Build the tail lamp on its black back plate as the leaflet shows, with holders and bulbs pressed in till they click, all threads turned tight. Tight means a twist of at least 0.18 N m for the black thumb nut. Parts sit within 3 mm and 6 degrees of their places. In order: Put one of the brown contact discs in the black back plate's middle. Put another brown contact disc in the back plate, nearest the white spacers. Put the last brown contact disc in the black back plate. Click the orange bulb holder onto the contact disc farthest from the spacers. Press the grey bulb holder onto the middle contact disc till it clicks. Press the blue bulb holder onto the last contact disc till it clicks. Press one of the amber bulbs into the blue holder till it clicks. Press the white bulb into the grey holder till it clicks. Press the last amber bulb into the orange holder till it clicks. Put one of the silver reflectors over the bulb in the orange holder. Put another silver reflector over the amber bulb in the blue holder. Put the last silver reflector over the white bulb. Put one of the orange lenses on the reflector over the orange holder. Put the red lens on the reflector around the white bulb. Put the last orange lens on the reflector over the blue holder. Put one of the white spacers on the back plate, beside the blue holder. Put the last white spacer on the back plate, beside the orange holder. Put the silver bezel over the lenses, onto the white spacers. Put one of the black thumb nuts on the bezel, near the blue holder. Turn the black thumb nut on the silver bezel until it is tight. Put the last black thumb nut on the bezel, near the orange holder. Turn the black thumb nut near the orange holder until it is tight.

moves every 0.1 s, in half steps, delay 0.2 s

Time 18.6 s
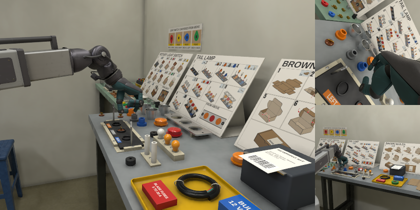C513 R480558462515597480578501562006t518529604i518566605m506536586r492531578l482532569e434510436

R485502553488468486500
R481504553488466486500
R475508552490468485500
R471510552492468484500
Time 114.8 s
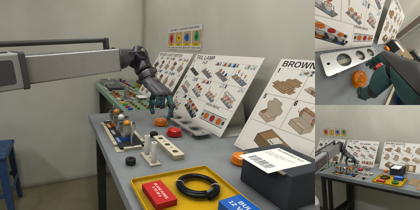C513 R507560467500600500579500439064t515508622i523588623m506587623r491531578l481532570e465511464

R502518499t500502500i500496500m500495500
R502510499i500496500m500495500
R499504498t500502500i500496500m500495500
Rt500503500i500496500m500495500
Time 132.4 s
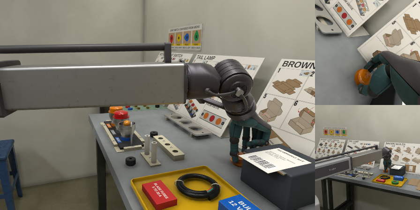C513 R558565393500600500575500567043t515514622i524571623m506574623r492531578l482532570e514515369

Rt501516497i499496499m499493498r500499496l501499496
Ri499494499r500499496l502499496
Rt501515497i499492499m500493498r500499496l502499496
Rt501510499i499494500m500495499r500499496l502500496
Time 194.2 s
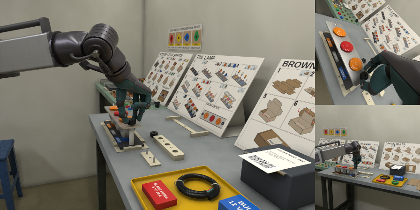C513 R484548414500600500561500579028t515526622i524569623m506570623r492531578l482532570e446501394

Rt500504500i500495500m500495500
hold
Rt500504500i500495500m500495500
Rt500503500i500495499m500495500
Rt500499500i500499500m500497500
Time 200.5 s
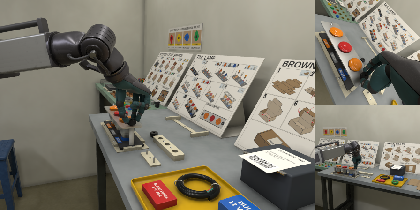C513 R484549414499600500578501563018t514530621i524563623m506564623r492531575l483531566e439502399

R500500500499606498500t503511497i499494499m499493498r500499496l501500496
R501500502500606500500r500499496
R501500502500606500500r500499496l500500498
R501500502500606500500r500499496l500500498
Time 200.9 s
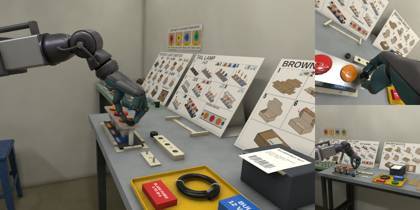C513 R484549414499600501599501487017t515531621i524563623m506564623r492529570l484530560e432502416

R501500502498608501500
R503502501498608501500i499493498r500500496l500501499
R503502501499608503500
R502500499499608503500
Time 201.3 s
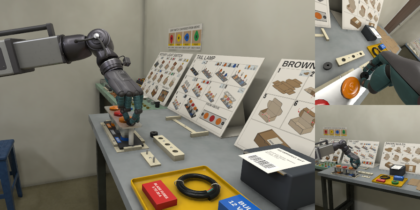C513 R484548414500600501559501419017t515532621i524563623m506564623r492528567l484530558e442502432

R502500499499606503500
R502500499499598503500r500500497
R502500499500562504500
hold
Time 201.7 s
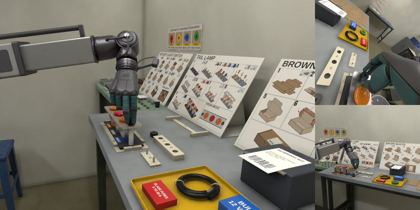C513 R484548414501600501483501401017t515531621i524563623m506564623r492528565l483531557e462501438

R502500499501504502500t501508497i499494499m500495498
Rt501506498i499495499m500496498
hold
hold
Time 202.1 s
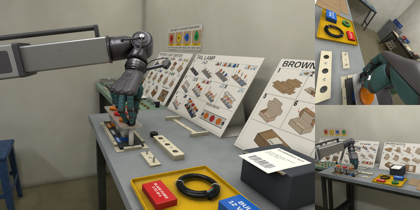C513 R484548414500600500465500406017t515531621i524563623m506564622r492528564l483531557e466501437

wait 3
R500498500500494500500t501504499i499497499m500497499r500500499
R500496500500482500500t500501500i500499500m500499500r500500499l501500500
R500496500500448500500t500499500i500501500m500501500r499500500l500500499
R500494500500414500500r499500500l500500501
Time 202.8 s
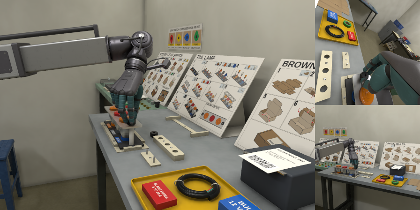C513 R484548414500600500472500404018t516530622i524564623m506564623r492528564l483531556e464501438

R499494498499400498500t500499500m500501500r500500499l500500501
R499496498499396498500t500499500i500501500m500501500r501500500
R498498501499396498500t500497500i500503500m500503500
R500498500501396497500m500503500r500500502l500500502
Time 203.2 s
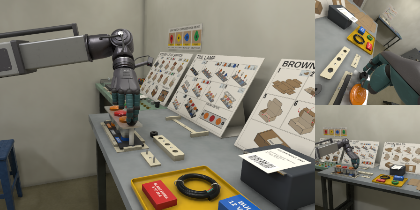C513 R484547414498600500541501409021t516529622i524565623m505565623r492528564l483531556e445500434

R499498498501396497500i500503500m500503500r499501506l500499505
R498500496501396497500t500498500m501502500r499500506l500500509
R501502497501396497500r499502509l500500505
R503504496501396497500l500502508
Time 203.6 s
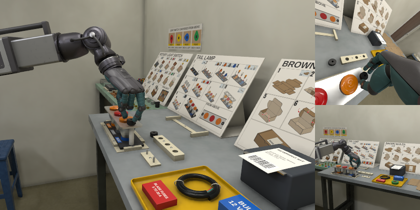C513 R484547414498600500594501465027t515527622i524569623m506569623r492529570l483530562e432501420

R503504496502396499500r500502505
R503504496502396499500l500501502
R503504496502396499500r500501501l500501502
R504504498503402501500l500501502
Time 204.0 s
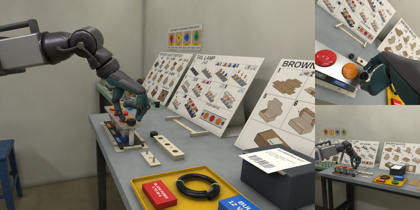C513 R484548414499600499591501542028t515526622i524569623m506569623r492531577l482532568e436501403

R504502498503438501500
R501500497503478501500l500500502
hold
hold
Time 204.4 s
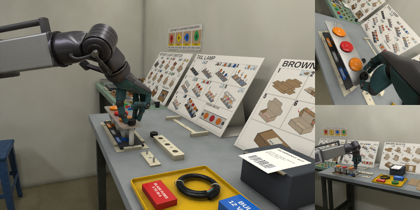C513 R484548414500600500561500579028t515526622i524569623m506569623r492532578l482532570e445501394

Rt500501500i500498500m500498500
Rt500504500i500495500m500495500
hold
Rt500504500i500495500m500495500
Rt500503500i500495499m500495500
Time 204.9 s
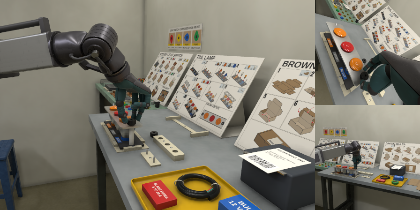C513 R484548414500600500561500579023t515528622i524566623m506566623r492532578l482532570e445501394

Rt500499500i499499500m500499500
R502502499t500504499i499498500m500498499r500499499l500500499
Rt501510497i499496499m499496498r500499496l501499497
R502500499500508500500t501514495i499494498m499494497l502499496
R500500500500544500500t501513496r500499496l502499496
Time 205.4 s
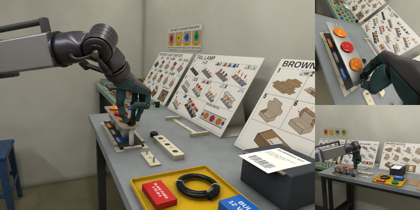C513 R484548414500600500561500579019t515529622i524563623m507564623r492531578l482532570e446501394

R500500500500584500500t500510497i499494499m500494498r500499496l502500496
R500500500500602500500t501509498i499495500r500499496l501499496
R500500500500606500500t502510497i499494499r500499496l501499496
R500500500502608499500t502511497m500492498r500499496l501499496
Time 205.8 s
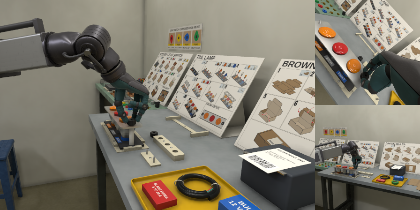C513 R484549414499600500589501546018t514531621i524563623m506564623r492530573l484531564e436502403

R500500500499606498500t502512496m500492497r500499496
R501502502498606501500i499493499r500499496
R501502502498606501500r500499496l500501499
R500502500498606501500m499491497r500500496l500501499
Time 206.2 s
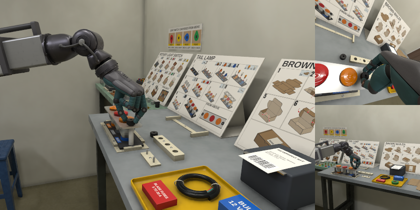C513 R484548414499600501595501468017t514531621i524563623m507565623r492529569l484530559e433502421

R500502500498608501500
R500502500499608503500t503511497r500500497l500501499
R500502500499608503500
R502502499499608503500
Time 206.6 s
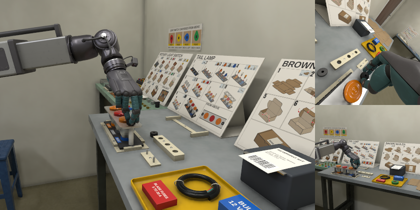C513 R484548414500600501542501409017t515531621i524563623m506564623r492529566l483530557e447501435

R502502499501600502500t501512496r500501498
R500500500499562503500
R501500502500522504500
hold
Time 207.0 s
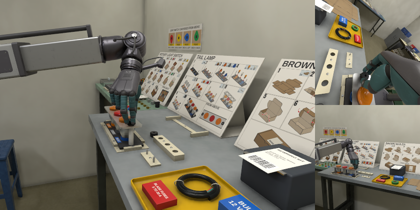C513 R484548413501600500469500405017t515531622i524562623m506564623r492529564l483531556e465501438

hold
hold
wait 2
R500500500500494500500t501509497i499496499m500494498
R500498500500482500500t500503499i500498500m500498499
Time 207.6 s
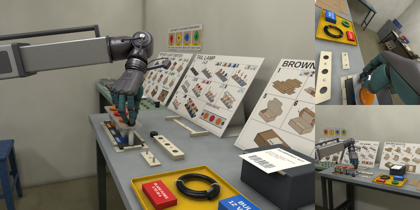C513 R484548414500600500465500406017t515531621i524562623m506564623r492529564l483531556e466501438

R501496502502448499500t500499500i500501500m500501500r500499500
R499494503502414499500r500499500
R498494501500398500500m500501500r500500499
R500496500497394499500t500499500i499500500m500501500r500501500
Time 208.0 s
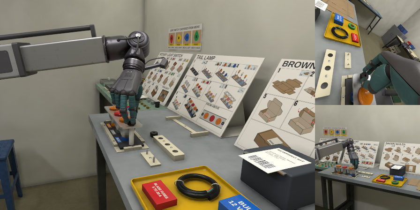C513 R484548414500600501492501400020t515530622i524564623m506565623r493529564l483531556e455500437

R500498500499394498500t500497500i500502500m500503500
R499498498501394497500t500496500i500505500m500504500
R499498498501394497500t500498500i500505500
R499500498501396497500t500499500i500504500r499500503l500499504
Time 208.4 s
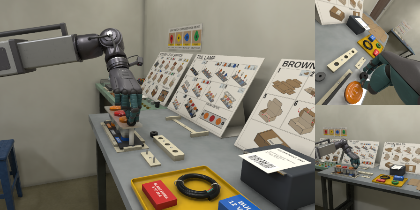C513 R484547414498600500566501425023t515528622i524566623m506567623r493529565l483531557e437501428

R501502497501396497500i500501499r499501505l499500504
R503502496501394497500t500499500r499501506l499501509
R503504496501394497500r499501506l500500505
R503504496502394499500r500502504l501500506
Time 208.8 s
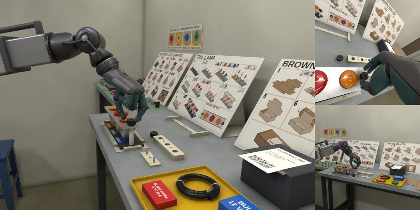C513 R484548414499600500600501494028t515526622i524570623m506570623r492530569l482531560e432501411

R503504496502396499500r500501503l500501505
R504502498502402499500r500501503l500502505
R504500498502438499500l500501502
R503500496502478499500r500500502l500501502
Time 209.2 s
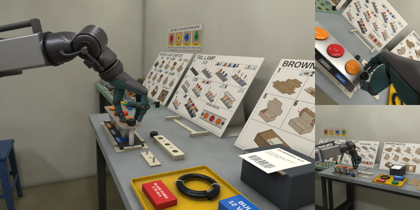C513 R484549414499600499575501566029t515526621i524570623m506570623r492531575l482531567e443502396

hold
hold
Rt500501500m500497499l500500501
Rt500504500i500497500m500494499
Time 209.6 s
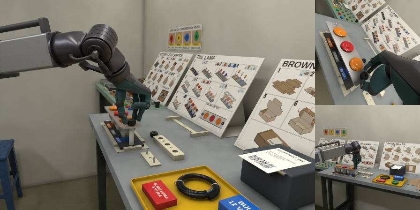C513 R484549414500600500562500579029t515526621i524570623m506570623r492532578l482533570e445502394

hold
Rt500504500i500497500m500496500
Rt500503500i500497500m500496500
Rt500498500i500497500m500501500
Ri500497500
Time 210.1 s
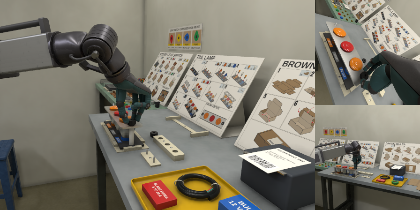C513 R484549414500600500562500579020t515529622i524566623m506564623r492532578l482532570e446502394

Ri500497500
Rt500504500i499500500m500498500
Rt501509498i499498499m500495499r500499497l501500498
Rt501514496i499495499m500493498r500499496l502499496
Rt501508497i500496499m500495498r500499496
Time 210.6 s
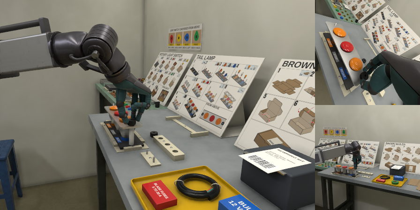C513 R484549414500600500562500579020t515529622i524565623m506564623r492532578l482532570e445502394

R500500500500506500500t501508498i500496499r500499496l502499496
R500500500501544502500m500495498r500499496l501499496
R500500500501586502500t501509498i499496499r500499496l501499496
R498500501500604500500t501510497i499496499r500499496l501499496
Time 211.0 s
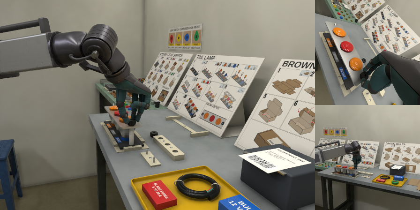C513 R484549414500600500567500575018t515530621i524564623m506563623r492530574l483531565e443502396

R498500501500606500500t502511497i499495499m499493498r500499496l501500496
R501500502500606500500t503512496i499494499r500499496
R501500502499606498500r500499496
R501500502499608498500m500493497r500500496l500501498
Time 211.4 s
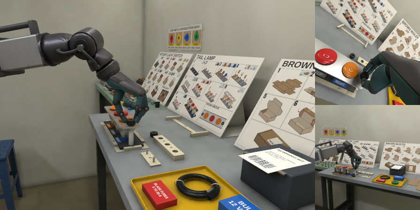C513 R484549414498600501600502507018t514531621i524564623m506564623r492529569l484530560e432502411

R501502502498606501500
R503502501498606501500
R503500501498608501500r500500497
R503500501499608503500
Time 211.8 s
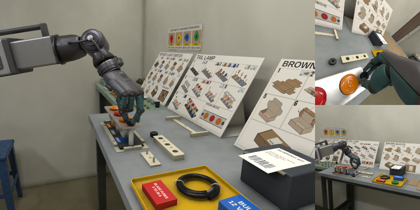C513 R484549414500600501574501433017t515531621i524564623m506563623r492529566l483531557e438502429

R503502501499608503500
R503502501499608503500
R502500499501600502500
R502500499500562504500
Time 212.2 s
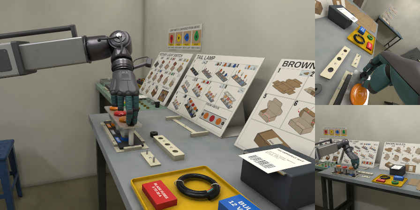C513 R484549414501600501502501400017t515531621i524564623m506563622r492529564l483531556e457501438

R502500499500522504500
hold
hold
hold
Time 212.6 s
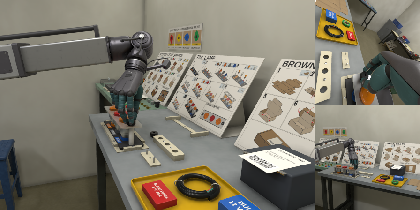C513 R484549414500600500465500406017t516531621i524564623m506563622r492529564l483531556e466501438

hold
Rt500511497
hold
R502500499500498500500t500506498i499497499m500496499r500500499
R502498499500492500500t501500500i500501500m500501500r500500501
R500496500500466500500r499500500
R500496500502428499500t500499500r500500499
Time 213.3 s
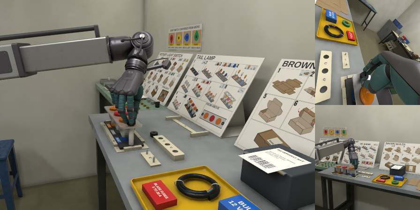C513 R484548414499600500468500405019t516530622i524565623m506564623r493529565l483531556e465501438

R499496498501404497500i500501500m500501500r500500499
R499496498499396498500t500498500m500501500
R500496500499396498500t500497500i500503500m500503500
R500498500499396498500m500504500r500500503l500500502
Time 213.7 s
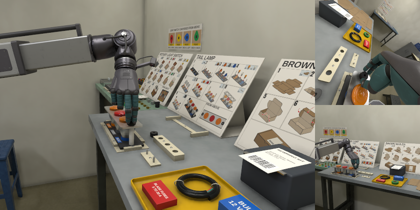C513 R484548414499600501532501405021t516529622i524566623m506565623r492529565l483531557e448501435

R499498498501396497500t499498500i500502500r500499505l500499506
R501500497501394497500t499498500r499502509l499500507
R501502497501394497500r499502507l499501509
R501502497501396497500r499501504l500501507
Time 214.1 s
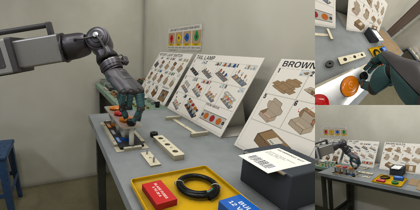C513 R484547414498600500590502456027t515527622i524569623m506569623r492528571l483530562e433501422

R501502497501396497500r500501504l500501506
R503504496502396499500
R503506496503396501500r500501502
R503506496503396501500l500501502
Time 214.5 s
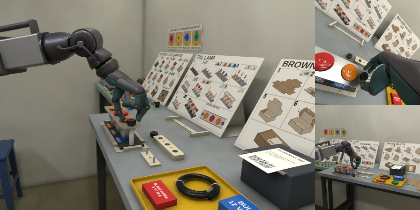C513 R484548414499600499594501533028t515526622i524569623m506569623r492531577l482532569e435501405

R504502498504420498500
R504500498504460500500
hold
hold
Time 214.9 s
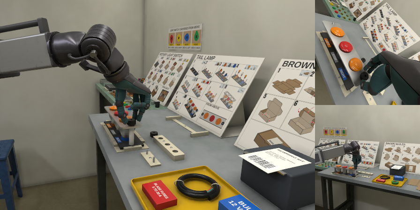C513 R484549414500600500562500579028t515526622i524569623m506569623r492531578l482532570e445502394

R500500500500500500500
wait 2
Rt500503500i500497500m500497500
Rt500504500i500495500m500495500
Rt500504500i500495500
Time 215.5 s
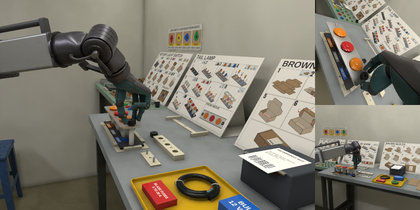C513 R484549414500600500561500579027t515526622i524568623m506569623r492531578l482532570e446502394

Rt500504500i500495500m500495500
Rt500504500i500495499m500495500
R502502499t500499500i500499500m500499500
Rt500505498i499498499m500498498r500500498l500500499
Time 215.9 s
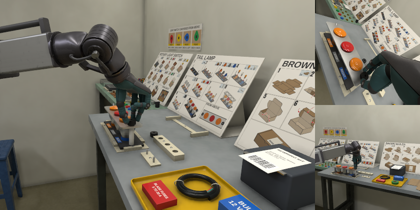C513 R484549414500600500561500579019t515529622i524563623m506564624r492531578l482532570e446502394

Rt501511496i499496499m500495497r500499496l501499497
Rt501514495i499493498m500493497l502499496
R502500499t501513496r500499496l502499496
R502500499500524500500r500499496l502500496
R500500500501568502500i499494499r500499496l501499496
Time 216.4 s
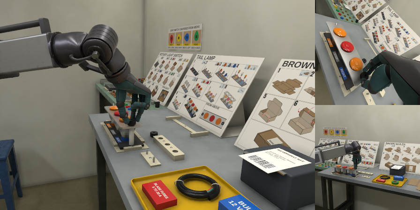C513 R484549414500600500561500579017t515531621i524563623m506564622r492530575l483531566e446502394

R498500501501596502500r500499496l501499496
R500500500500604500500r500499496l501499496
R500500500499606498500r500499496
R501500502499606498500t503511497r500499496l500500498
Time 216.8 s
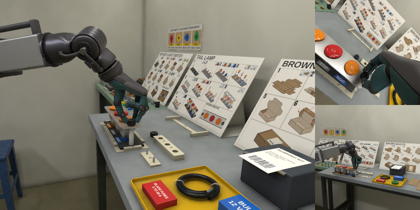C513 R484549414499600501596501527017t514531621i524562623m506564622r492529570l484530561e434502405

R501500502500606500500r500499496
R501500502498606501500
R501500502498606501500r500500497l500501499
R503500501498608501500
